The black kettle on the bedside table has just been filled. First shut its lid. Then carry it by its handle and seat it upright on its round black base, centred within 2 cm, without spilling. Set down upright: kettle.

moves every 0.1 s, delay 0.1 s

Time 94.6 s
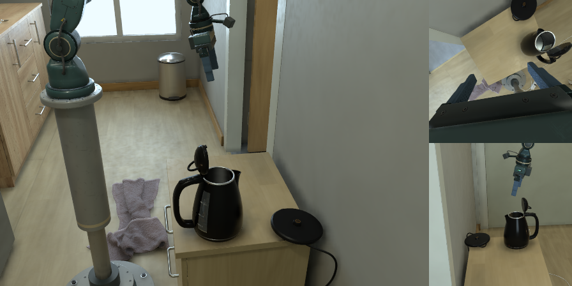C528 R498591537523597495489498401110

hold
R503503498500501500500
R508508495499502499492
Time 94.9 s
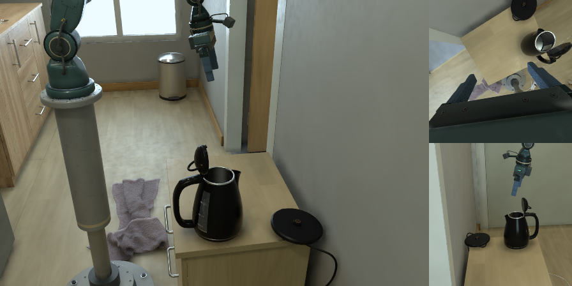C528 R498591537523597495489498401110

R517518490498504498500
R527527484498506497485
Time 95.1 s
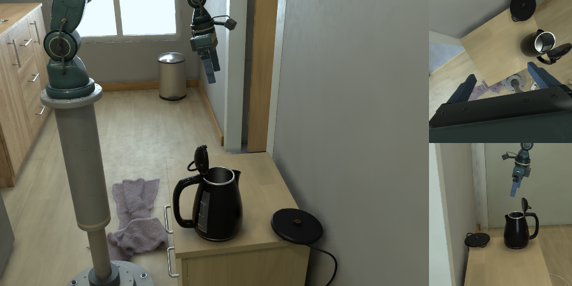C528 R500593535523597494487497401110

R534536479497508496500
R538541476497509495484
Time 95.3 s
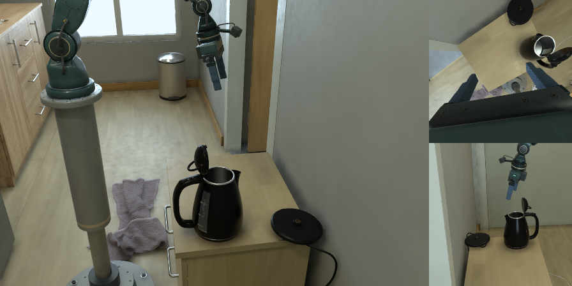C528 R506599532525596492482496402096

R539543475496510495500
R538543474496510495493
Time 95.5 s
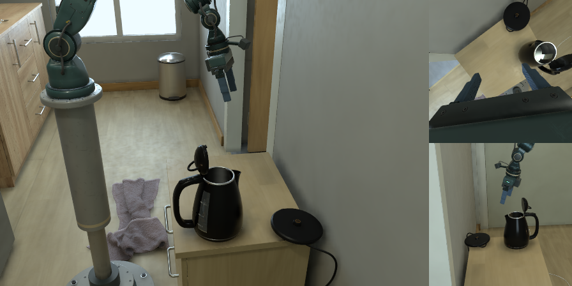C528 R513607527527595488476495403088

R537544473496510495500
R536545471496510495494
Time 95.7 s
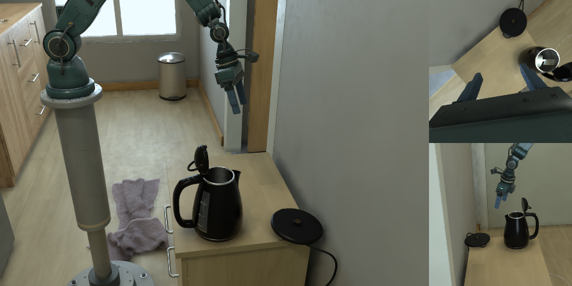C528 R521616523529594484470493405081

R536546471496510495500
R535545470496510494495
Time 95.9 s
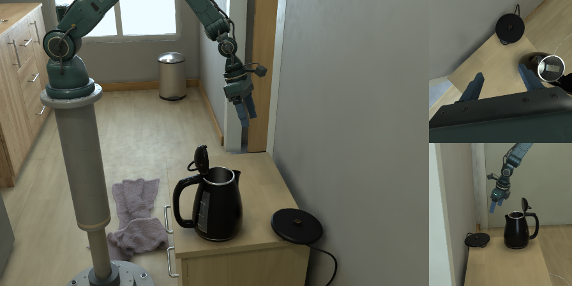C528 R528624517531593479463492407075

R533545470497510494500
R531546469496510494495
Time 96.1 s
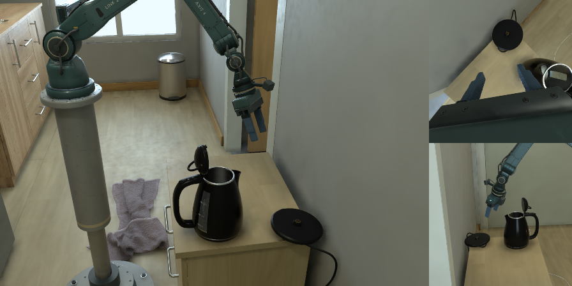C528 R534633511533591475457491410070

R530547469496511495500
R529547469496511495496
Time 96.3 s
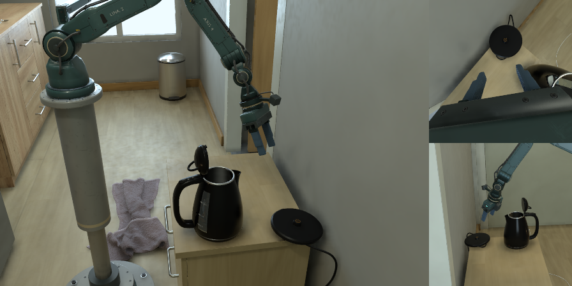C528 R540642505534589470450490414065

R528546468496510495500
R527547467496510495496
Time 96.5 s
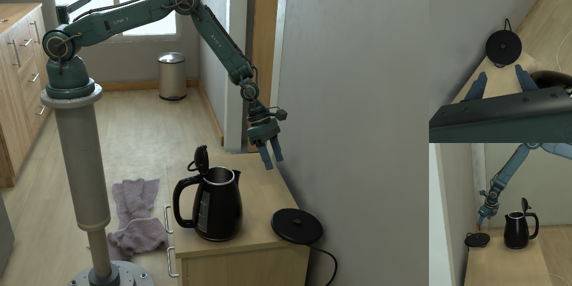C528 R546651499534588466444490418061

R525546467496510495500
R523544469497509495500
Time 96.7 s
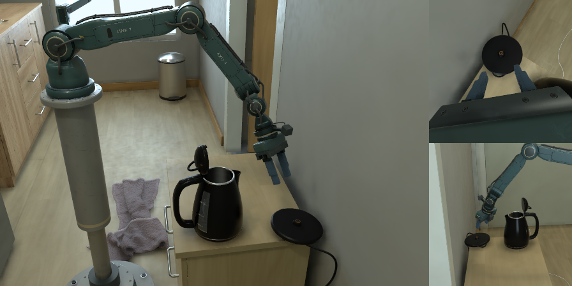C528 R551660493534586461438490422057

R518536475497507496500
R513526482498505497500
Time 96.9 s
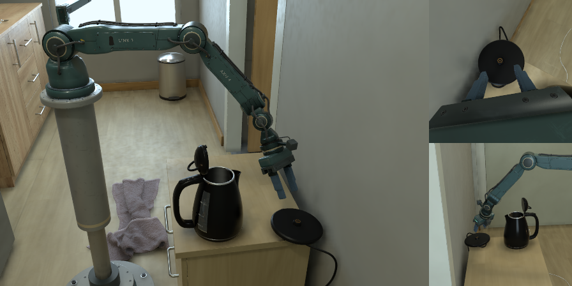C528 R555669487534584458433490426057

R508513491499503498500
R504505495499501499497
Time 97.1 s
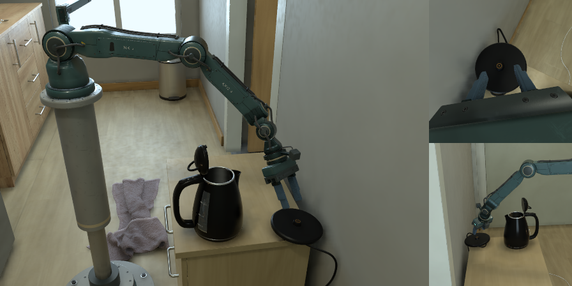C528 R558673484534583456431490428057

R501501499500500499497
R500500500500500500497
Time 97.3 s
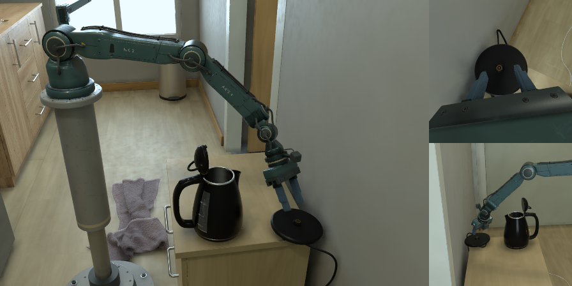C528 R558674483534582455430490429057

hold
hold
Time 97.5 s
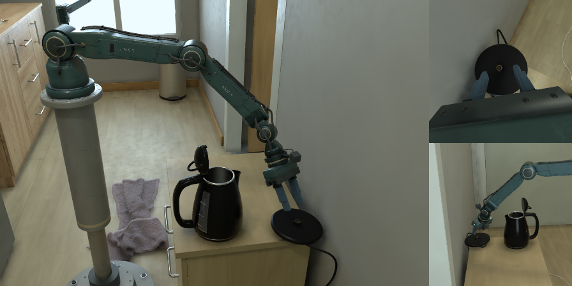C528 R558674483535582455430491429054

hold
R502506499500500499500
R504512497500500499496
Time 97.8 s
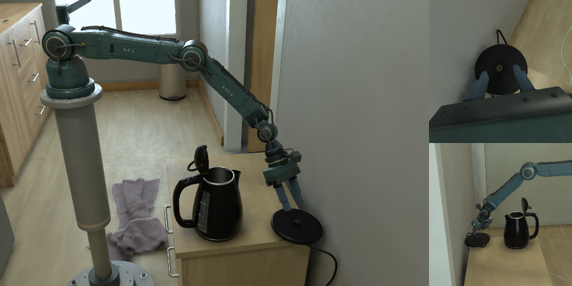C528 R558674483534582455430490429054

R506520495500500499500
R507523494499500499500
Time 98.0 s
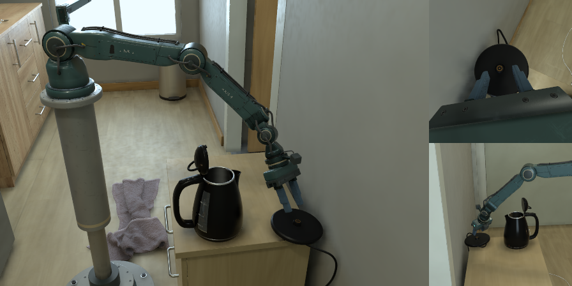C528 R559676483535582455430491429050

R506522495
R505516496500500499500
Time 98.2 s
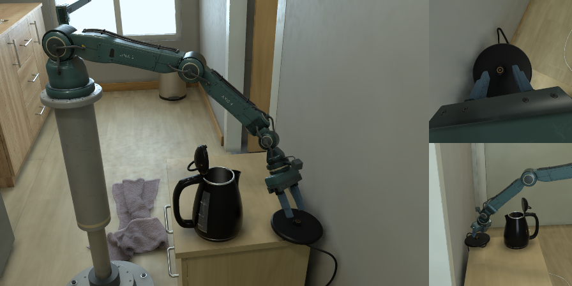C528 R560680482535582455430491429050

R503511497
R502509497
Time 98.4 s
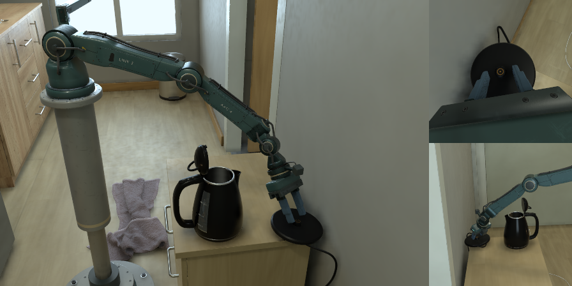C528 R561684481536582454430491429050

hold
hold
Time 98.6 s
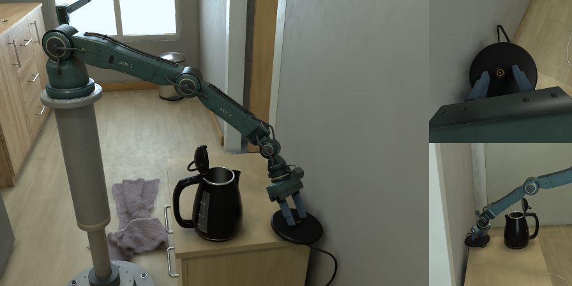C528 R562686480536582455430492429050

hold
R500501500500500500467
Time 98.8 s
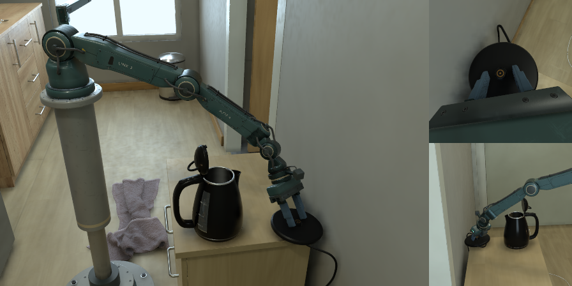C528 R562686480536582455430492429050

hold
hold
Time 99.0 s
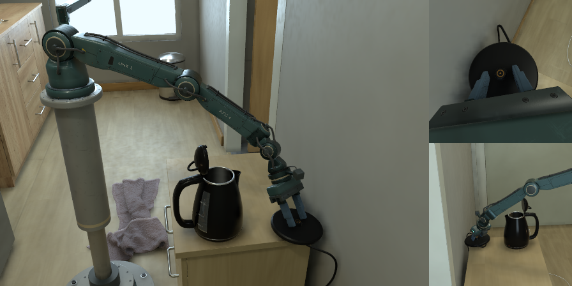C528 R562686480536581455430492429050

hold
hold
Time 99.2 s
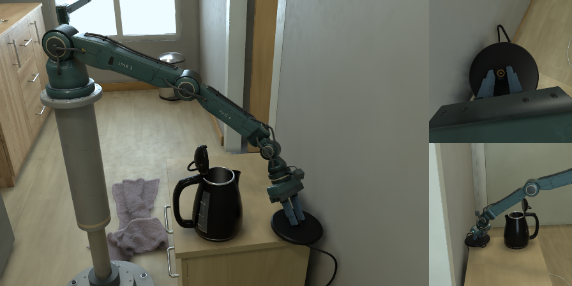C528 R562686480536581455430492429025

hold
hold
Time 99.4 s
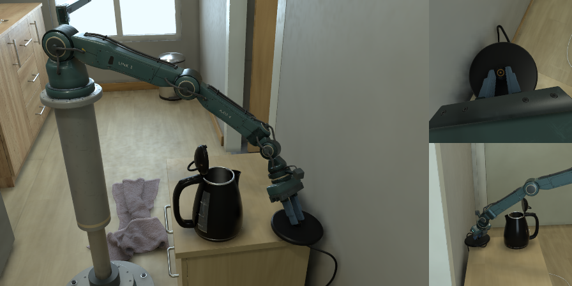C528 R562686480536581455430492429022

hold
R499500501500499499492
R497497503500499498500
R492496505500500497500
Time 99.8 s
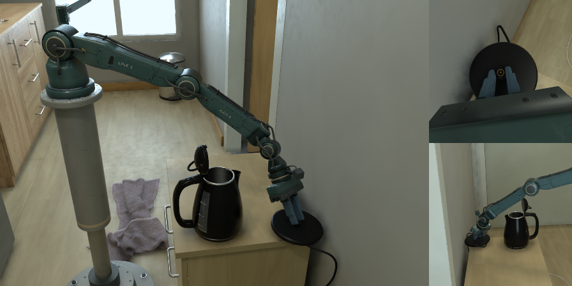C528 R562686480536581455430492429022

R488497506501500497500
R485497507501500497503
